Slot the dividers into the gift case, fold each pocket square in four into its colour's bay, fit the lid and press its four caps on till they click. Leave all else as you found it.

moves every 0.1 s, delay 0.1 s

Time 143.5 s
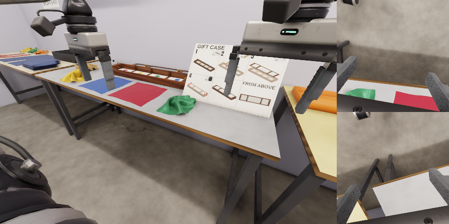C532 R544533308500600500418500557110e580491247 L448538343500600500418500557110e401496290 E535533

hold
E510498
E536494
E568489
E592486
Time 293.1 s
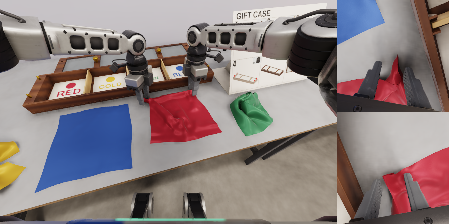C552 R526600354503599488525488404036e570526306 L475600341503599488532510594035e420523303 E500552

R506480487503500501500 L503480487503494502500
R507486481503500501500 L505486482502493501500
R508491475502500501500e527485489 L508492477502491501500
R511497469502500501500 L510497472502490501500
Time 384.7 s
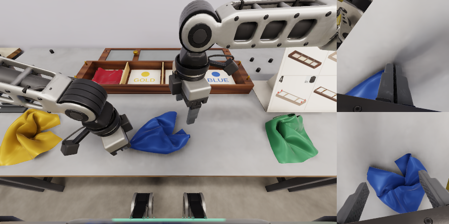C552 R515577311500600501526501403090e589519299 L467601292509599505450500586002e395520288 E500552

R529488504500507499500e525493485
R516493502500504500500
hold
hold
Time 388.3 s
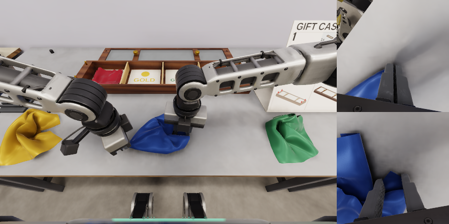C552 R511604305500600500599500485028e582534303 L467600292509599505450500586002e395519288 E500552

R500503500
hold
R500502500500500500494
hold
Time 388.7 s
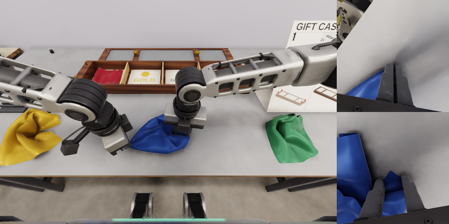C552 R511605305500600500599500485023e582534303 L467600292509599505450500586002e395520288 E500552

hold
hold
R500502500500500500494
hold
hold
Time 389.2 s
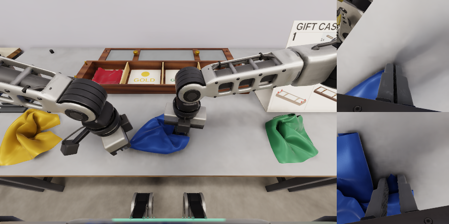C552 R511605305500600500599500485017e582534303 L467600292509599505450500586002e395520288 E500552

hold
R500502500500500500494
hold
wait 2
R500502500500500500497
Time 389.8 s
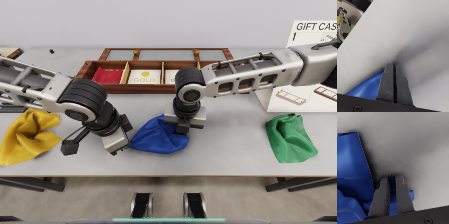C552 R511605305500600500599500485011e582534303 L467600292509599505450500586002e395519288 E500552

R500502500500500500497
hold
hold
R500502500500500500495
hold
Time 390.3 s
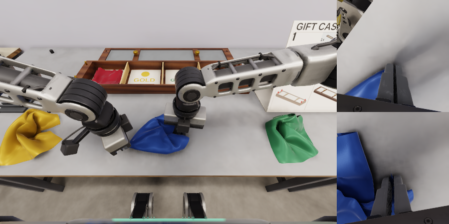C552 R511605305500600500599500485002e582534303 L467600292509599505450500586002e395519288 E500552

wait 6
R500499500
R500497500
hold
hold
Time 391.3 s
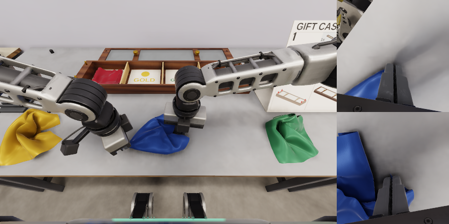C552 R511604305500600500599500486002e582534303 L467600292509599505450500586002e395519288 E500552

hold
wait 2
R505493504500507500500 L500496503500502502500
R509486508500514500500 L500491505499504503500
R510483510500516500500 L501488506498504504500
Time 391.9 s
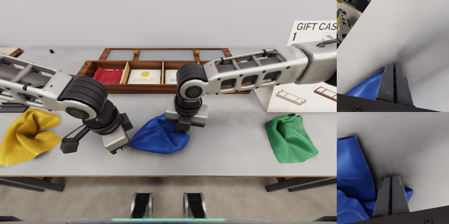C552 R513601306500600500597500475002e584532302 L467598293507600504452500588002e396518288 E500552

R510483510500516500500 L501489505497504504500
R510484510500516500500 L501489506498504504500
R510483510500516500500 L500487506498504504500
R508479508500516500500 L500481508499505503500
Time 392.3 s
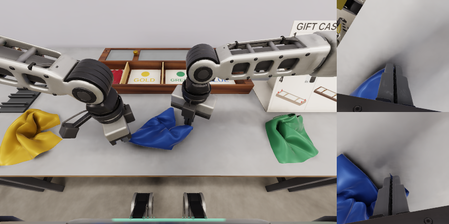C552 R517593311500600500588500452002e588529300 L468593296501600500458500591002e399514290 E500552

R506474505500516500500 L500475511500506501500
R505471504499515500500 L500472512500506500500e499485494
R505471504499515500500 L500471512500506500500
R505472505500515500500e503481496 L500471512500506500500
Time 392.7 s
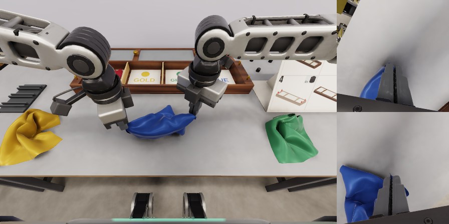C552 R520581313500600500574500433002e591523299 L468581301500600500466500594002e399508288 E500552

R505472505500515499500e503482496 L500472512500506500500
R505471504500515499500 L500472512500506500500
R505471504500515500500 L500472512500506500500
R505472505500515500500 L500471512500506500500
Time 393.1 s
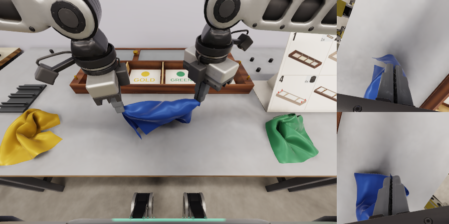C552 R522568315500600500557500418002e592516297 L468568306500600500475500597002e399504286 E500552

R505472505500515500500 L500471512500507500500
R505472504500515500500 L500472512500507500500e505488498
R505471504500515500500 L500472511500506500500
R505471504500515500500 L500472511500506501500
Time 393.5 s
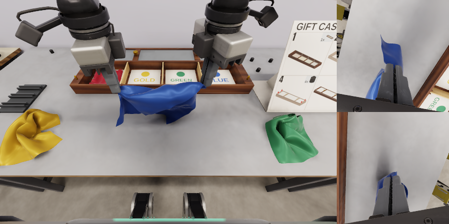C552 R524556317500600500536500407002e592510295 L468556311501600500485500599002e400500285 E500552

R505472505500515500500 L500472512500506501500
R505472505500515500500e499484494 L501471512500506500500
R505472504500515500500e498483494 L500471512500506500500
R505471504500515500500 L500472512500507500500
